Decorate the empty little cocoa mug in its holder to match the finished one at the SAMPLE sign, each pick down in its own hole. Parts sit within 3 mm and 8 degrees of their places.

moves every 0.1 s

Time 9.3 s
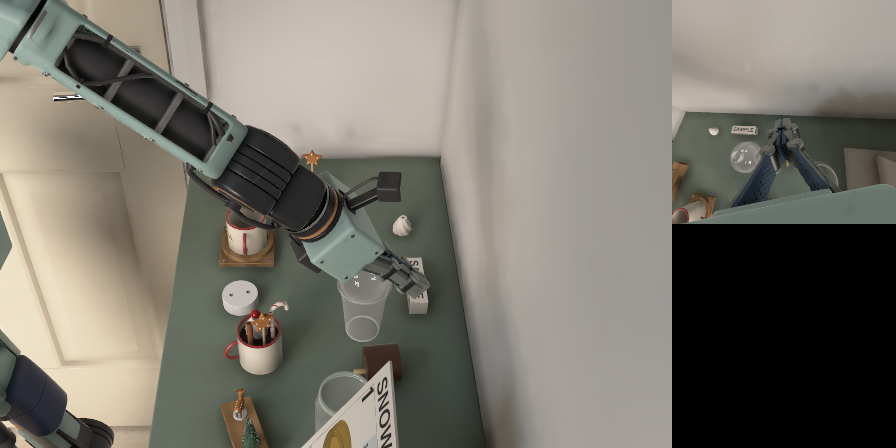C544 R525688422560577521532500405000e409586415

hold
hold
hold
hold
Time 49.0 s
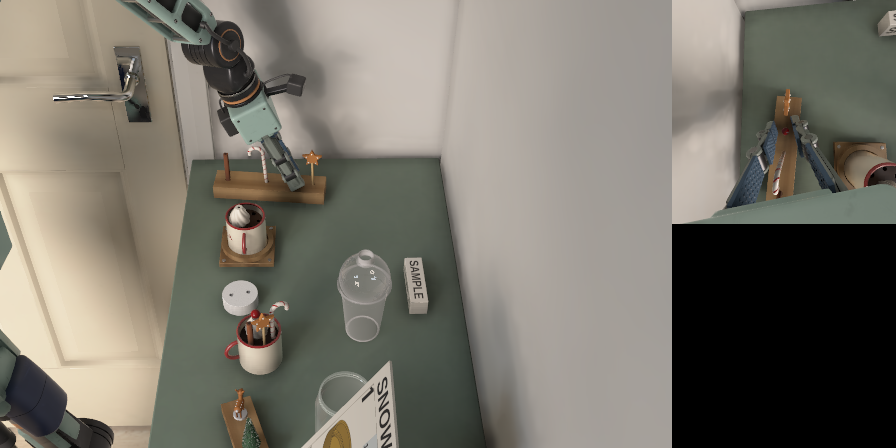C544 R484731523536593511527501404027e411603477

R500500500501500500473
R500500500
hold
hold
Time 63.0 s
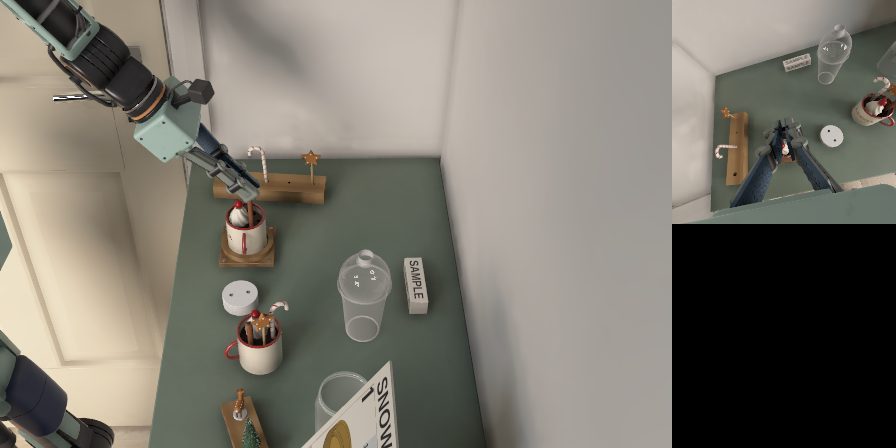C544 R470707486563578501501500400007e383581458

R500503500
R500502500
hold
R500501500
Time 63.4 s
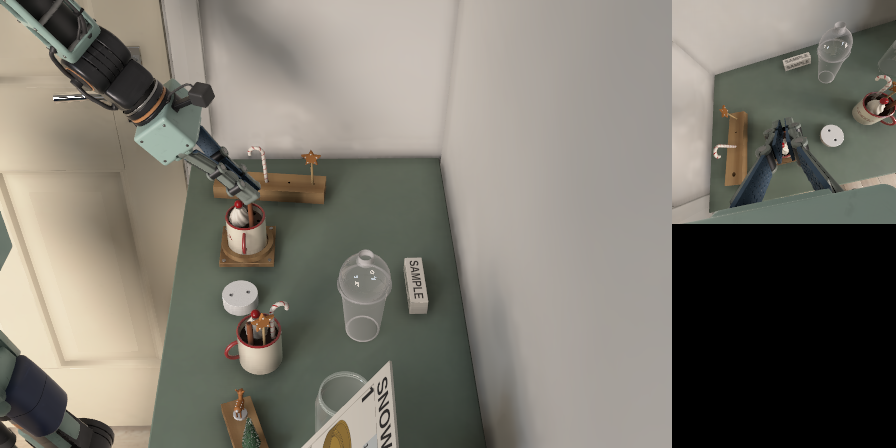C544 R470708486563578501501500400007e384582458

hold
hold
R500505500
R500511500
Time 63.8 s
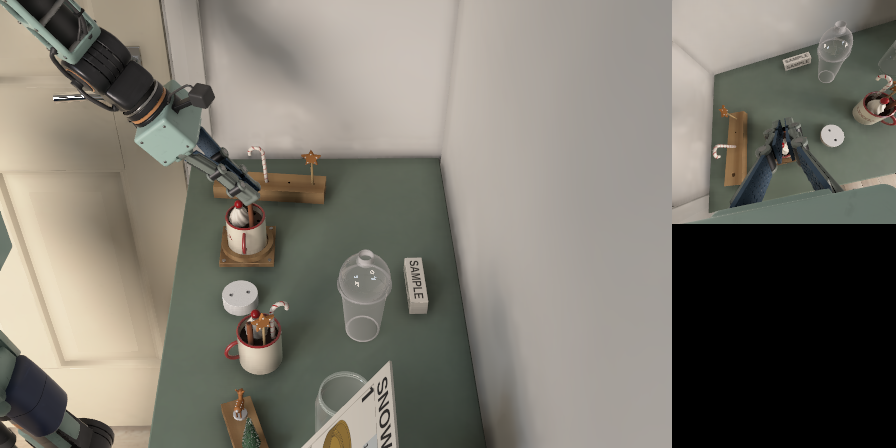C544 R470709486563578501501500400007e384582459

R500515501
R500514501
R500509500
R500504499
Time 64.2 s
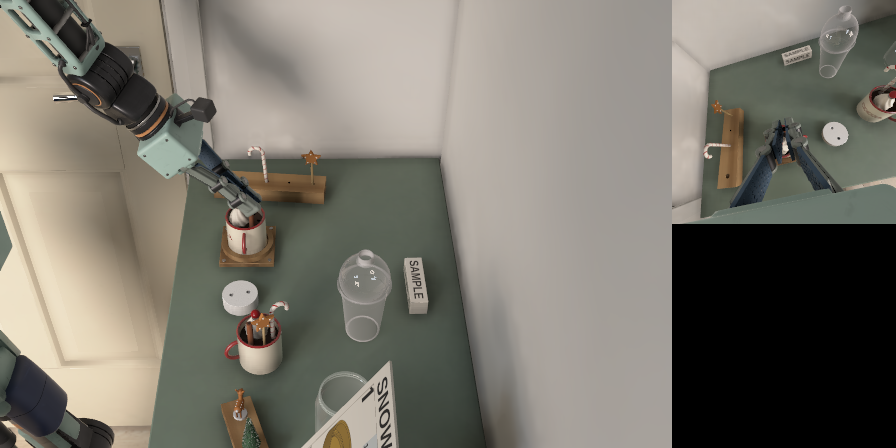C544 R470715486563578501501500400007e387585464

R499502500
hold
hold
hold
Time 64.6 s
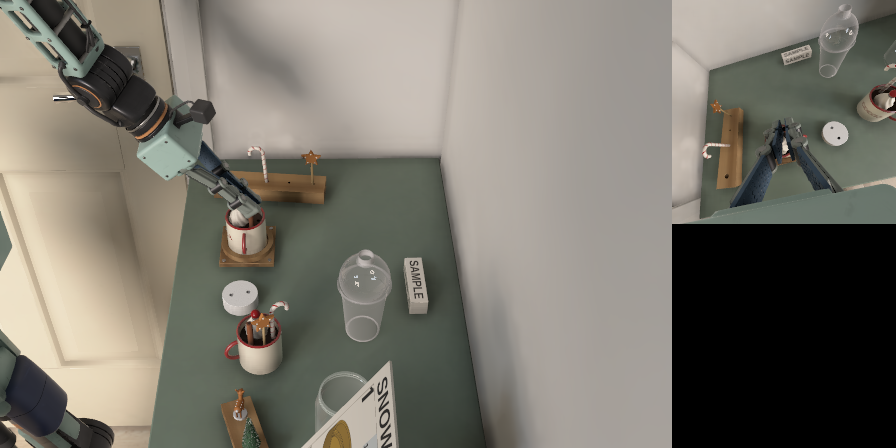C544 R470715486563578501501500400007e387585464

R500501500501500500510
R500501500501500500508
hold
hold
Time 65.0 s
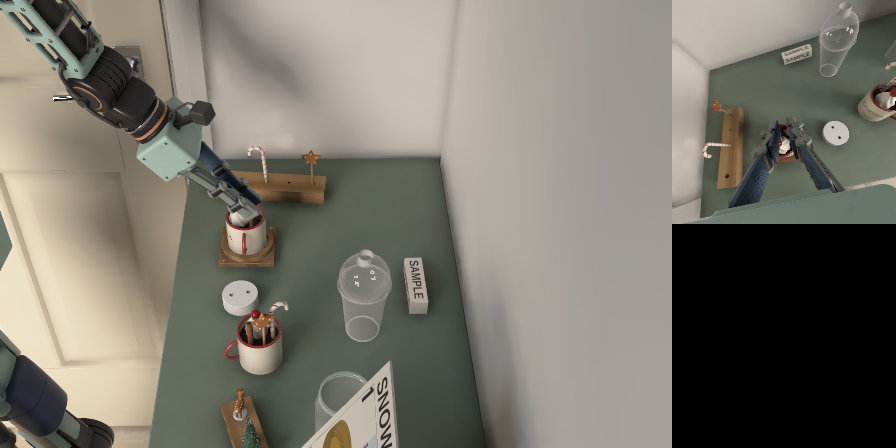C544 R470716486563578501501501400015e388585464

hold
hold
R501493500
R502488502500500500512e489496497
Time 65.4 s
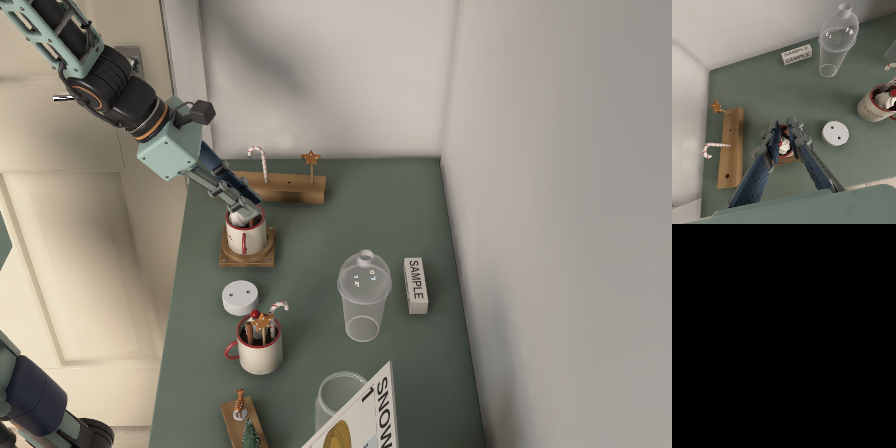C544 R470714486563578501501501400015e387584463

R506485512e490498501
R513486524500499498500
R520490534500499497500
R524496541501498497500
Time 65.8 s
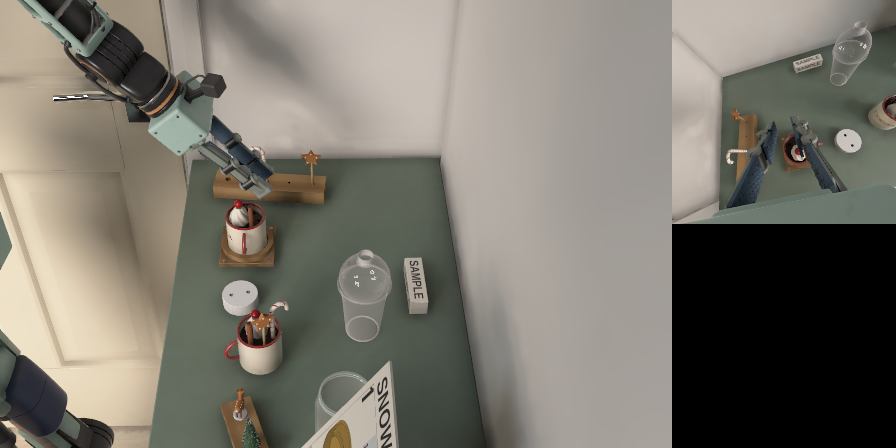C544 R475709495565576502502501400027e385585466

R525498544501498497500
R525498543501498497500
R523499542502498497500
R520502535502498497500
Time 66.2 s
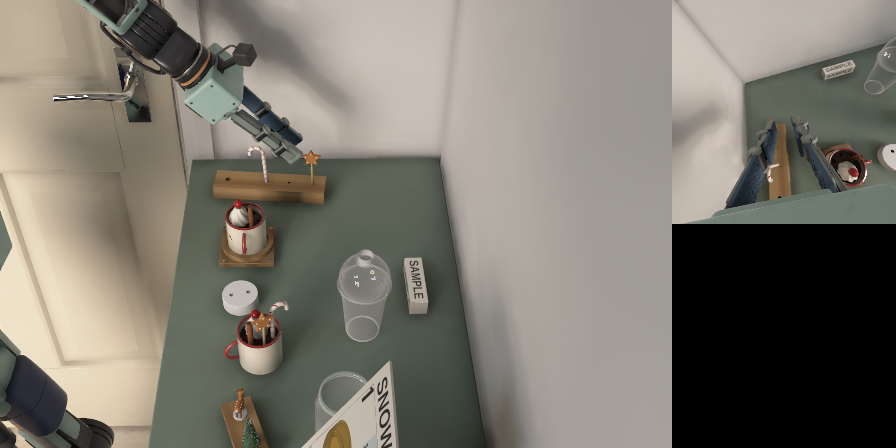C544 R485708514567574505505502400027e391592475

R513506523
R507508510
R503505503
R501501501e496502505
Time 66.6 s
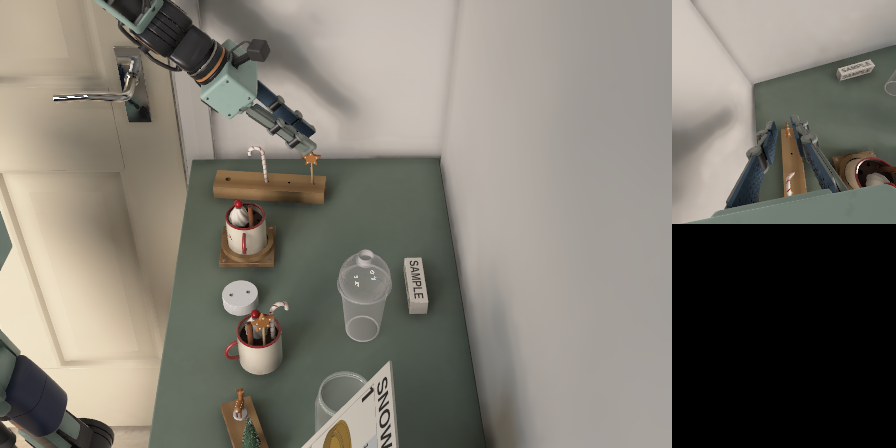C544 R489711521569573506506503400027e394596480

Re496501504
hold
hold
hold
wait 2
